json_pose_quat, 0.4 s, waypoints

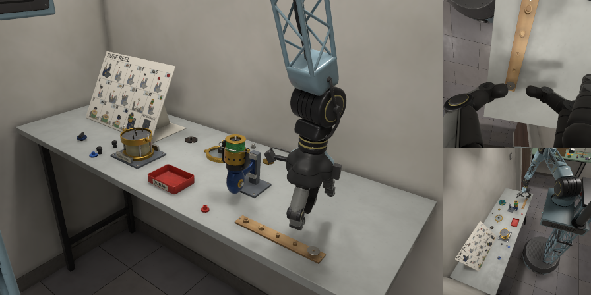R 465 -519 85, -1 1 -100, 99 17 -1, 32, tips 0 -29 158, 30 125 157, 0 27 160, -30 122 160. Base. Camera -221 -830 619, 70 56 -44, 63 -78 0
{"arm": {"position": [0.465, -0.519, 0.085], "rotation": [0.007, -0.644, -0.765, -0.002], "gripper": 0.032, "thumb": [0.000, -0.029, 0.158], "index": [0.030, 0.125, 0.157], "middle": [0.000, 0.027, 0.160], "ring": [-0.030, 0.122, 0.160]}, "base": [0.000, 0.000, 0.000]}

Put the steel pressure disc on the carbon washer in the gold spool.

{"arm": {"position": [0.454, -0.558, 0.059], "rotation": [0.002, -0.637, -0.771, -0.001], "gripper": 0.033, "thumb": [0.000, -0.030, 0.158], "index": [0.030, 0.124, 0.158], "ring": [-0.030, 0.125, 0.156]}}
